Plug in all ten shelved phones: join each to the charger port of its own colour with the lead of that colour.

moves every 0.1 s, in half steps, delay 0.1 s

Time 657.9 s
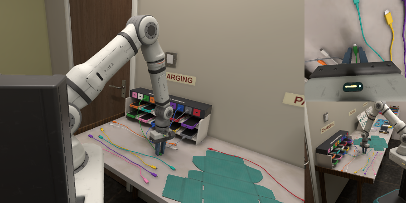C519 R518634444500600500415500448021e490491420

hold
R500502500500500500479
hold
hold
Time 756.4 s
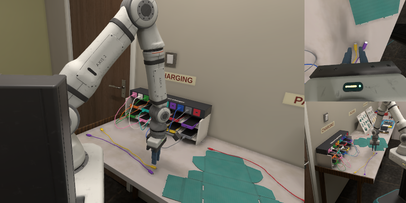C519 R511626416500600500456500410021e487479402

R492528506500502500500
R494534503
R499532501
R500524500
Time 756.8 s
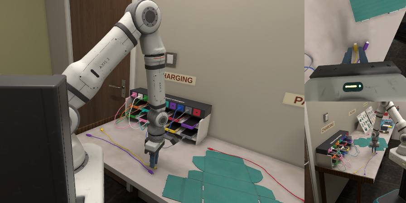C519 R510632417500600500456500410021e491483406

R500514500
R499508499
R500504500
hold
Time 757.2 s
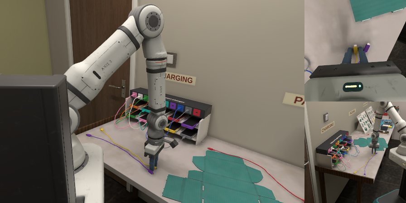C519 R510634417500600500456500410021e493485407

hold
R500502500500500500479
hold
hold
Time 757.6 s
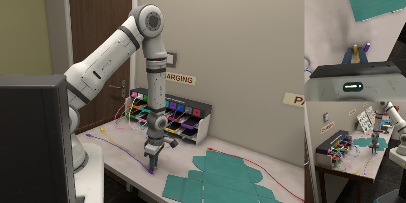C519 R510634417500600500456500410021e493485407

hold
hold
hold
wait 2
R500484500
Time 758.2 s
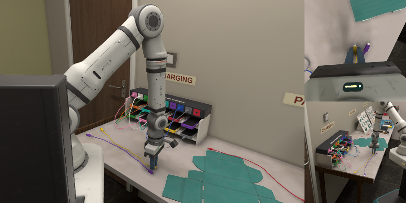C519 R510634417500600500456500410010e492485407

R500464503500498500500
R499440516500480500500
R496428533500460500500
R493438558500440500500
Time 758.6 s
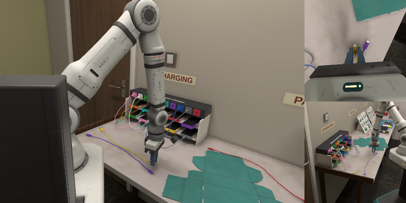C519 R510625419501600500464501407010e484477404

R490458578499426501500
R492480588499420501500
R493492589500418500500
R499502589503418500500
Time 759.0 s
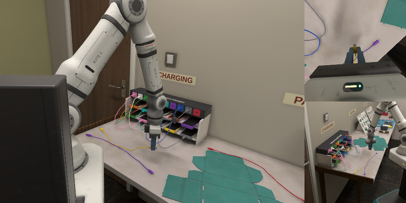C519 R508618435500600499516499401011e477476410

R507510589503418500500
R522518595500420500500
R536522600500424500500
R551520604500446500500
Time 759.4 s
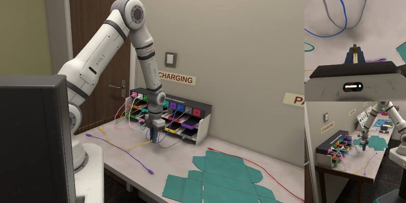C519 R511620455501600500568500427010e478483421

R563518602501472499500
R564512595501490499500
R558508583
R547504563
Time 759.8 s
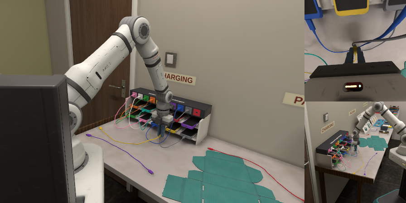C519 R523623475501600500581499442010e484495431

R533502544
R516498521
R504498507
hold
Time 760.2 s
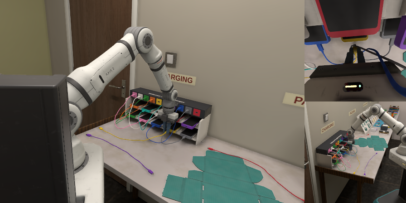C519 R529623483501600500581500441010e485499433

hold
R506500503
R510500507
R511500508
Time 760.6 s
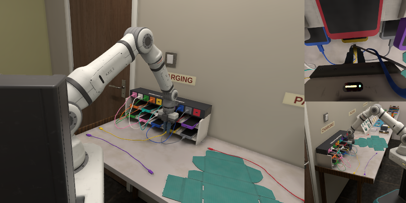C519 R530623484501600501581500441010e486500433

R507500507
R506498508
R509498511
R510500513
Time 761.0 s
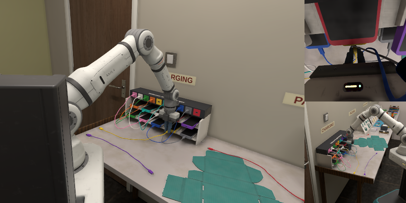C519 R531623485500600500581500441010e487501434

R511500514
hold
R507500510
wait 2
R504500504
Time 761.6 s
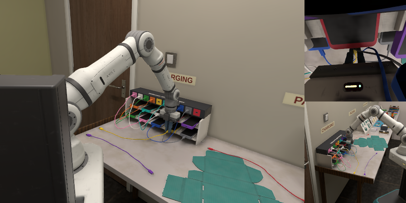C519 R531623486500600499581500441010e487503435

R500500500503500500510
hold
R500500500501500499500
hold
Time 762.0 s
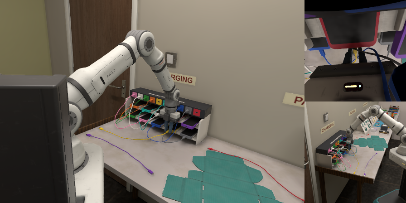C519 R531623486500600501581500441020e487502434

hold
hold
R491488486
R479476470
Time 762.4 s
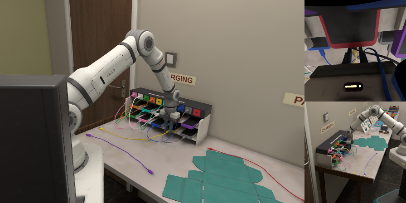C519 R531623485501600501581500441020e486501434

R460470444
R446470427500498500503
R442466437499494501500
R440462458499488501500
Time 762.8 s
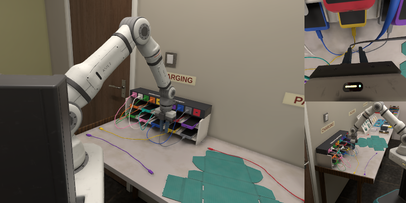C519 R521616473501600501582500443020e480488426

R424476489499476501500
R401492512500464500500
R381502529500450500500
R374504536499440501500
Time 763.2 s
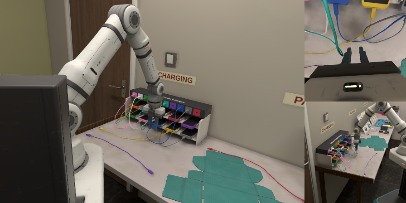C519 R502613474501600501593500465023e469482426

R373504540499432501500
R373502543499428501500
R373500546499424501500
R373500549500424500500
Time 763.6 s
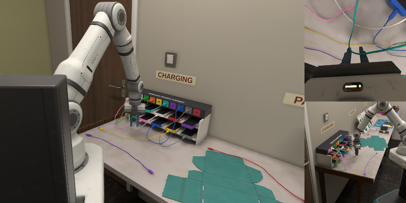C519 R475614482500600500599500515023e455480432

R374502550501424501500
R376504551500428503500
R377508550499432501500
R379514549500438500500
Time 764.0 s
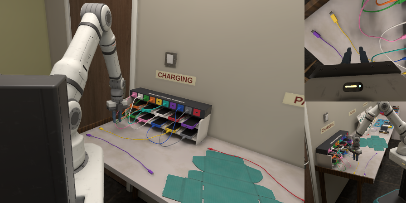C519 R449615493500600500578500563023e441482438

R387526546501450501500
R404536540501462501500
R438544529499478501500
R468540516500490500500
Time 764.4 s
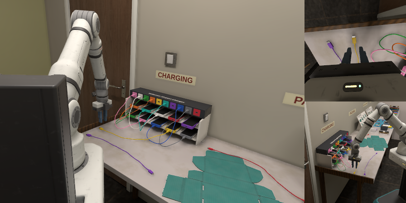C519 R429622501501600500556500583023e430490445

R490526504501498501500
hold
R501500499
hold
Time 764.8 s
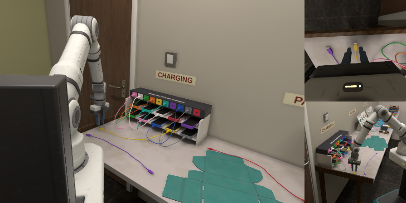C519 R427625502500600500556500583023e429492447

hold
R506506497
R510516493500502500500
R508528494500504500500
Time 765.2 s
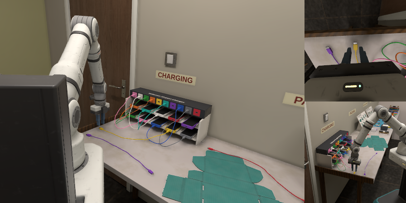C519 R428627501500600500556500583023e430492448

R503534497
R501532499500502500500
R501524499
R500514500
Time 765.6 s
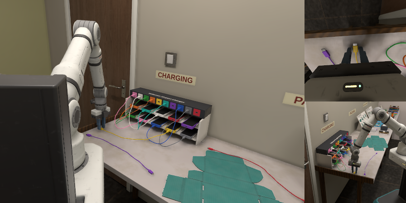C519 R429633501500600500557500582023e430496451

R500508500
hold
hold
R500502500500500500476
hold
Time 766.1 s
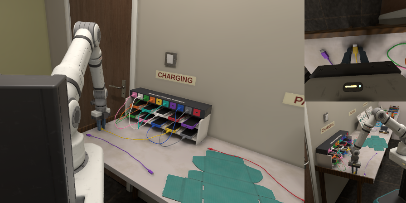C519 R429634501500600500557500582022e430497451

hold
hold
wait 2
R506484497
R514462494500502500500
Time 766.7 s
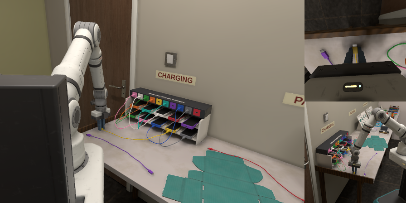C519 R429634501500600500557500582014e430496451

R531432489500512500500
R547412481500526500500
R562398480500540500500
R572396479500550500500
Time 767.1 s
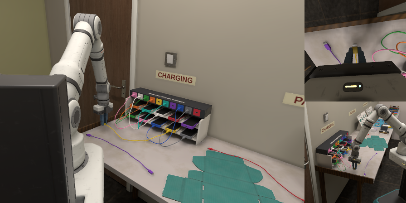C519 R436619498500600501567499574014e435484440

R581398478499558499500
R589404478499564499500
R596412483500568500500
R603420487500570500500
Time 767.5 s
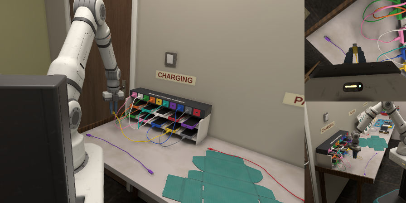C519 R454598494500600501592500539014e443474426

R613432494500570500500
R619446502499570499500
R623464515499568499500
R625482531500564500500
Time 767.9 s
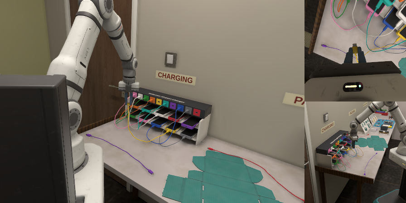C519 R477585493500600500599500489014e453473422

R619504550501560499500
R609520566501552499500
R591528576500540497500
R572530575501530499500
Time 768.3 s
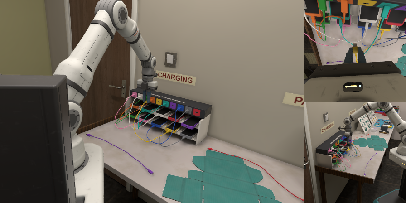C519 R501586503500600500587500450014e465485433

R550524561501516499500
R531514542
R514504523
R503502508
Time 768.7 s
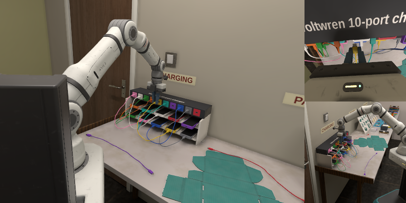C519 R511590515500600500581500441014e470495440

R499500501
hold
hold
R506500503
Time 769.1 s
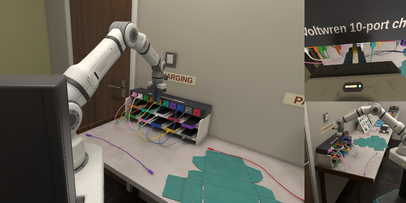C519 R511590515501600501581500442014e470495440

R509500506
R510500507
R507500510
R507500510
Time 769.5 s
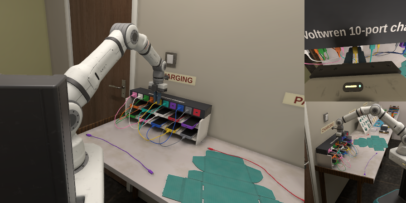C519 R513590517501600501581500442014e471497441

R510500513
R513500516
R514500520
hold
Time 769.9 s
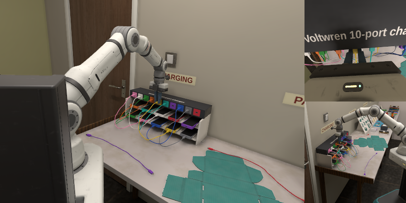C519 R514590518500600500581500442014e472500443

hold
hold
R503500506
R501498501503500497510
R500498500
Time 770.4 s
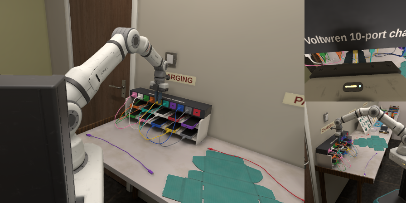C519 R514590518500600500581500442014e472499443

hold
hold
hold
hold
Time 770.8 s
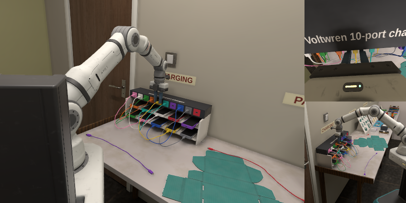C519 R514590519501600501581500442024e472499442

R499484490
R498468476500502500500
R497466441500514500500
R494476407500526500497
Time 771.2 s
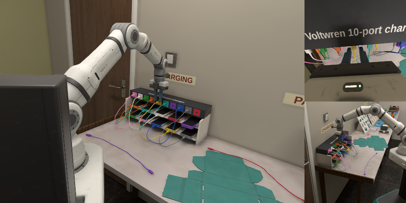C519 R514585513501600501579500439024e471493438

R494488381500538500500
R494498370500546500500
R494510367499554501500
R492514369499560501500
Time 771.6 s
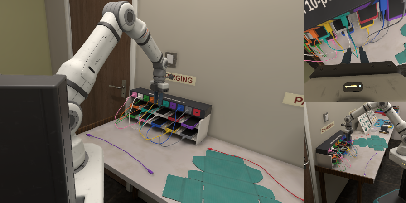C519 R513585487501600501556500417024e467478422

R491516367499564501500
R491518367499566501500
R492522369499568501500
R494526370500570500500
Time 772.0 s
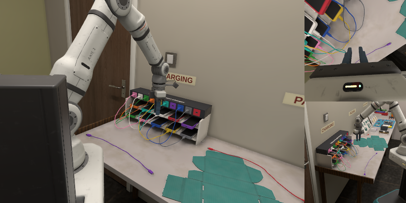C519 R511589460500600501511501401021e465469407

R494530370499568499500
R492534371497568500500
R492544377499566501500
R494554381500562500500
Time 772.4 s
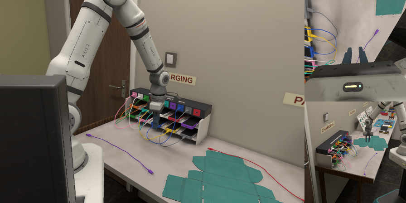C519 R509597433500600500462500407021e465465397

R492566388500556500500
R494578398499550501500
R495592422497542500500
R497594446499534499500
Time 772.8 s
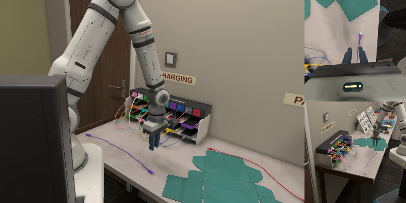C519 R508613412500600500431500428021e476469394

R497578472500520500500
R499554487500508500500
R500528497
R500510500
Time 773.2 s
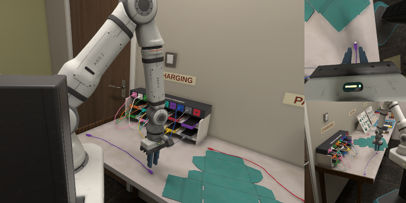C519 R508625408500600500425500434021e487477397

hold
hold
R496506504
R492516509
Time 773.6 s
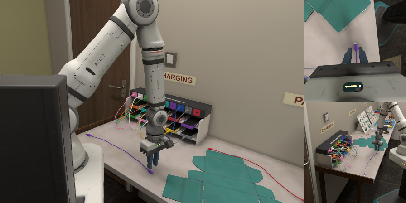C519 R508626408500600500425500434021e487477398

R492528509500502500500
R496536504
R500532500
R500522500
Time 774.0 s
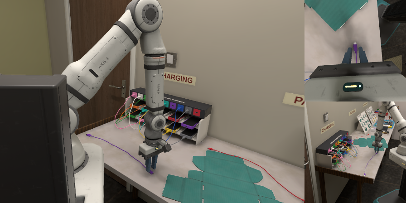C519 R507632409500600500424500435021e492482402

R500514500
R500508500
R500504500
hold
